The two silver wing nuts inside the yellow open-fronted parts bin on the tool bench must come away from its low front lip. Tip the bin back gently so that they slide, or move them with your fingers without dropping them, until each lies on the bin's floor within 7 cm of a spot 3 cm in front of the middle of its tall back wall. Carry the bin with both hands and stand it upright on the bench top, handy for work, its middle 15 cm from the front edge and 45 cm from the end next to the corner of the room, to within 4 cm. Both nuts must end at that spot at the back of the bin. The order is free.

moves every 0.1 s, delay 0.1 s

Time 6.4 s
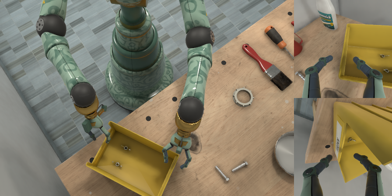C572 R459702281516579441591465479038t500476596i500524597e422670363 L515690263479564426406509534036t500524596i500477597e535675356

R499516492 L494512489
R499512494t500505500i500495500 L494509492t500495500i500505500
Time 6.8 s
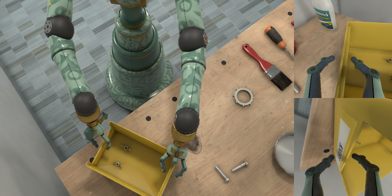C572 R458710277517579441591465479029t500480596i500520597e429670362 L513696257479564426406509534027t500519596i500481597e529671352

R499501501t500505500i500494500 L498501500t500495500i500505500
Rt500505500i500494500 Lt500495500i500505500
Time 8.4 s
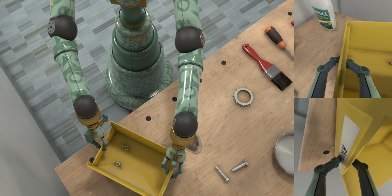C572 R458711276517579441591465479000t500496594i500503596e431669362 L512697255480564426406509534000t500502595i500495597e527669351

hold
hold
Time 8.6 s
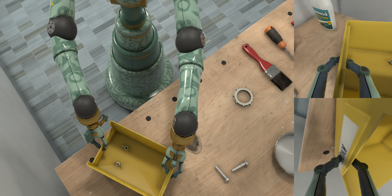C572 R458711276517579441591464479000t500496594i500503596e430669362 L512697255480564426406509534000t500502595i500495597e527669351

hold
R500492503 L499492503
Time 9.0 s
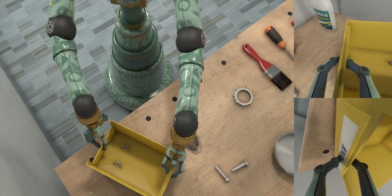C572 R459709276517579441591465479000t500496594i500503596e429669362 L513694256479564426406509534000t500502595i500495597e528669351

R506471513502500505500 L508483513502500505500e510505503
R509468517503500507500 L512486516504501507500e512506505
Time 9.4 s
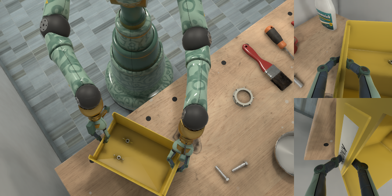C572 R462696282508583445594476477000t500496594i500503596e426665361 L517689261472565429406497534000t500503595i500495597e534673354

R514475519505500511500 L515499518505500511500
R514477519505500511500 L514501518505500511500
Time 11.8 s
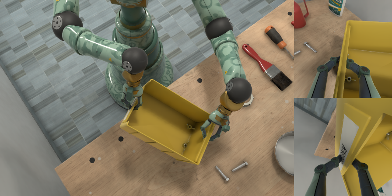C572 R486687304495587451597492476000t500496595i500503596e436664359 L541690282462565434408480533000t500503595i500496597e554682371

R520526512493500487500 L520496512494500487500
R521527511494500487500 L520498512494500487500
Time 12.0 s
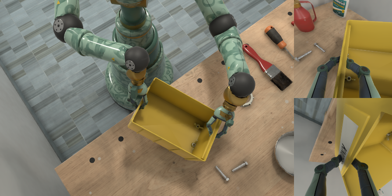C572 R491693306503585447595481476000t500496595i500503596e436669361 L546689285469565431406491534000t500503595i500496597e558682374

R524529512494500487500 L521501513494500487500
R525530512494499488500 L521505513494500489500
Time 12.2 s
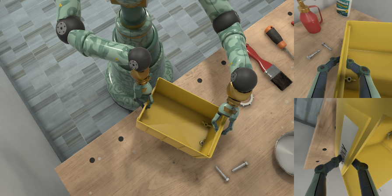C572 R496700308511582443593471477000t500496595i500503596e437674364 L551690287475565428406502534000t500503595i500496597e561683378

R517527509 L515511510496500493500
R508522505499500497500 L508516506
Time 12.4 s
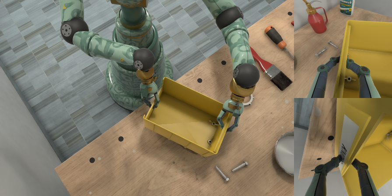C572 R501706310516579441591465479000t500496595i500503596e438678366 L555692289479564426406508534000t500503595i500496597e563683382

R502515502 L503514503
R499509501 L500509501
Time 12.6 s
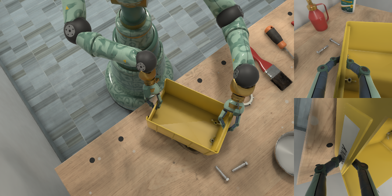C572 R502710310517579441591464479000t500496595i500503596e439680367 L556696289479564426406509534000t500503595i500496597e563684383

R498503501
R499500502 L499499502
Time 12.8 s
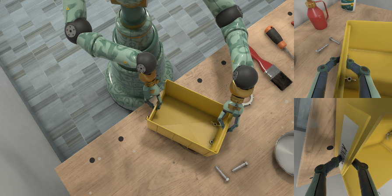C572 R501711310517579441591464479000t500496595i500503596e439680367 L556697289479564426406509534000t500503595i500496596e563685383

L499498502
Li500534463
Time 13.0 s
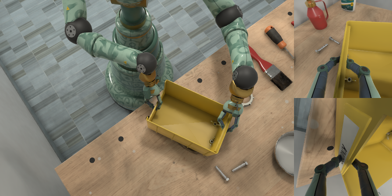C572 R502711310517579441591464479000t500496595i500503596e439680367 L556697289479564426406509534000t500503595i500496596e563685383

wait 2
R498499500 L499499501
L499499500
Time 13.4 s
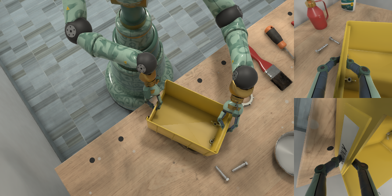C572 R502711310517579441591464479000t500496595i500503596e439680367 L556697289479564426406509534000t500503595i500496596e562685383

hold
R499499501 L499499501
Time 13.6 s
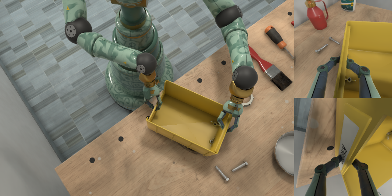C572 R501711310517579441591464479000t500496595i500503596e439680367 L555697289479564426406509534000t500503595i500496596e562685383

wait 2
Rt500513493i500476482 Lt500486492i500524483
Rt500501499i500497499 Lt500499499i500503499
Rt500498500i500502500 Lt500502500i500498500
Rt500496500i500504500 Lt500504500i500496500
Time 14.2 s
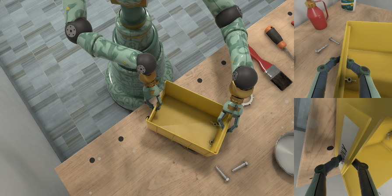C572 R501711310517579441591464479000t500495595i500505597e439680367 L556697289479564426406509534000t500504596i500495597e562685383

Rt500491500i500510499 Lt500509500i500491500
Rt500488500i500512499 Lt500510500i500491499
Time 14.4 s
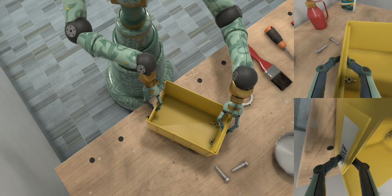C572 R501711310517579441591464479004t500492595i500507597e439680367 L556697289479564426406509534003t500507596i500493597e562685383

Rt500493501i500508500 Lt500507501i500494500
hold
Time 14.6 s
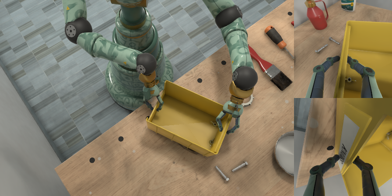C572 R501711310517579441591464479015t500487595i500512596e439680367 L556697289479564426406509534013t500512596i500488597e562685383

R499497503t500491501i500511501 L499498503t500510500i500490500
R499493505t500487500i500514500 L501495505t500514500i500486500
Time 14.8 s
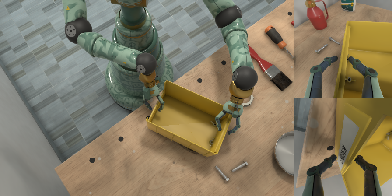C572 R501711310517579441591464479022t500483596i500516597e439680367 L555697289479564426406509534019t500515597i500485597e562685383

R499487508t500488500 L502491509e502500504
R499481512 L504488513e504499507
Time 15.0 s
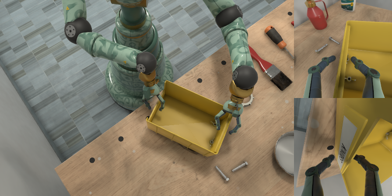C572 R501710311517579441591464479039t500474596i500525597e438680367 L556696290479564426406509534037t500525597i500477597e563685384

R499474517i500503500 L505485518t500502500e508497511
R497468520 L505480523e512496515
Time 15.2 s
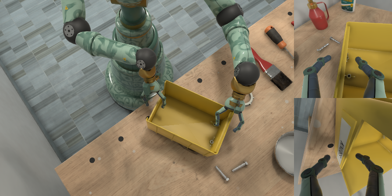C572 R501705314517579441591464479047t500471596i500529597e437679366 L557693293479564426406509534045t500529597i500473597e565684387

R494464522 L502478527
R491462523 L498476529
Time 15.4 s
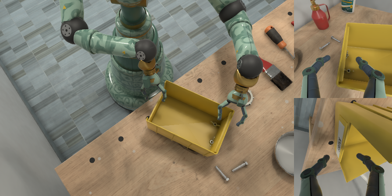C572 R501698318517579441591464479048t500470596i500529597e435677365 L558689298479564426406509534046t500529597i500472597e568683391

R489462523 L496476530
R488465522 L494479528
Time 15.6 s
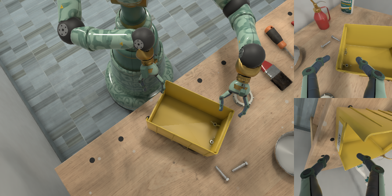C572 R499692322517579441591464479048t500470596i500529597e434676365 L558685303479564426406509534046t500529597i500472597e569683393

R489469519 L494483523
R492477514 L495487517
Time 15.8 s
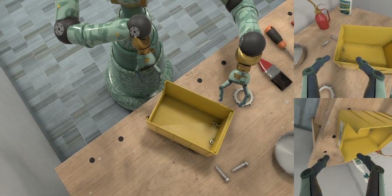C572 R496682327517579441591464479048t500470596i500530597e432674364 L556680310479564426406509534046t500529597i500472597e572682398

R495485509 L496491511
L498496506
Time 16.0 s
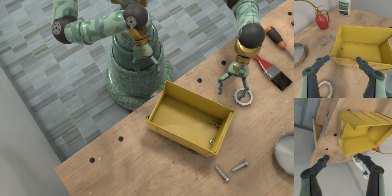C572 R495678330517579441591464479048t500470596i500530597e432673363 L556678313479564426406509534046t500529597i500472597e572681399

hold
R499499501
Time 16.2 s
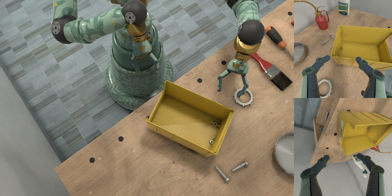C572 R495677330517579441591464479048t500470596i500529597e432672363 L555677313479564426406509534046t500529597i500472597e572681400

hold
hold
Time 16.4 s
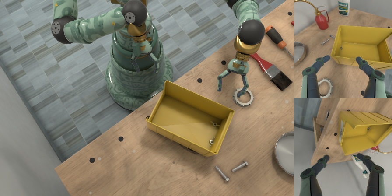C572 R495677330517579441591464479048t500470596i500530597e432672363 L555677313479564426406509534046t500529597i500472597e572681400

hold
hold
